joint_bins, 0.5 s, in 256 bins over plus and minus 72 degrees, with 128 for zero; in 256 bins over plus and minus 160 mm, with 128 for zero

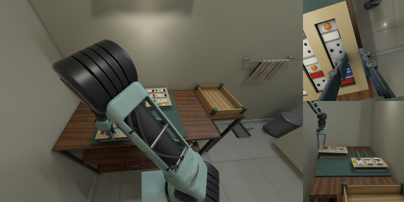R joints -60 35 -15 106 15 42 127, 338 359 93, -3 0 -100, -100 0 3, 30. Torso joints 420. Base. Camera 2 129 710, 71 -5 -70, -8 -100 0

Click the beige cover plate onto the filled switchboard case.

128 129 128 127 128 128 128 33 128 128 128 128
